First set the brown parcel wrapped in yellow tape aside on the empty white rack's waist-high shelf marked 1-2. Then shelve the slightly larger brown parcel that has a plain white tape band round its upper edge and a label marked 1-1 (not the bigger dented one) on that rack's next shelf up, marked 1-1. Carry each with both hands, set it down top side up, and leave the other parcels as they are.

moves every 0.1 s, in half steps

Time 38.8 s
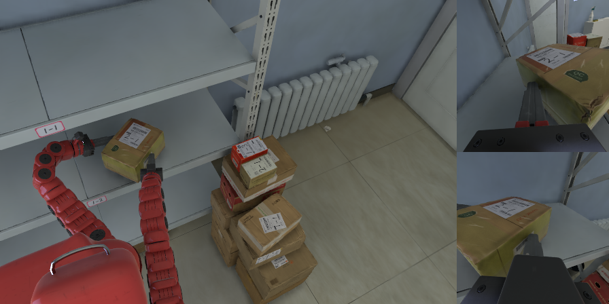C554 R447811459485532593599504514000e468796347 L408810478577529556556510418000e378801397

R460516499 L508520491
hold
hold
hold
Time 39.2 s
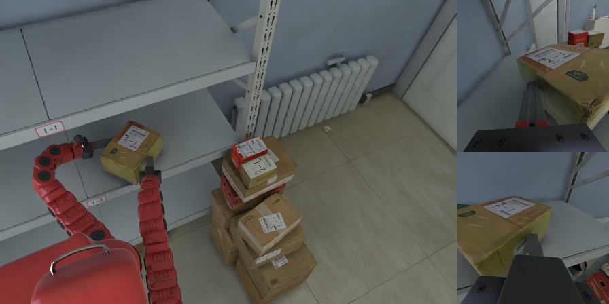C554 R445814459485533593599504515000e468798347 L407813478577529557557511418000e378803396

hold
R472490501
R472494501 L520498494
R472498501 L520504494
R472502501 L520508494
R472504501 L520510494
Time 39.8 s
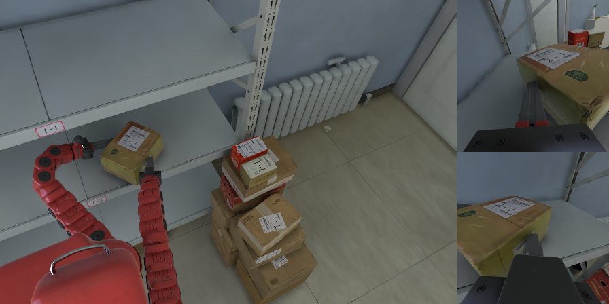C554 R445815459485533593599504515000e468798347 L407814478577529557557511418000e378803396

R472504501 L520510494
R472504501 L520510494
R472504501 L520510494
R472506501 L520512494
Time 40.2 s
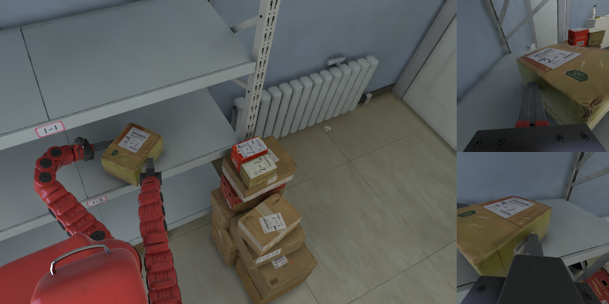C554 R445818459485533593599504515000e468800347 L407816478577529557557511418000e378805396

R470506500 L520512494
R470510500 L520512494499506499500
R500498497500500500500 L500496497500500500500
hold
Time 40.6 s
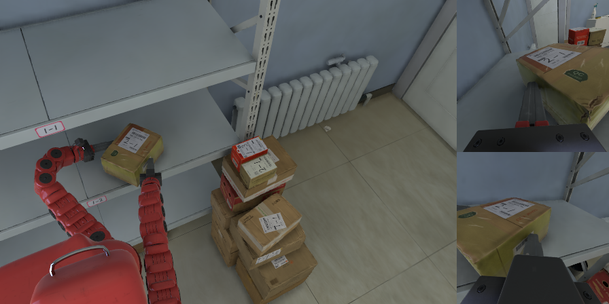C554 R445818459485531594599504514000e467801346 L407817478576529558557511419000e378805396

hold
hold
hold
hold
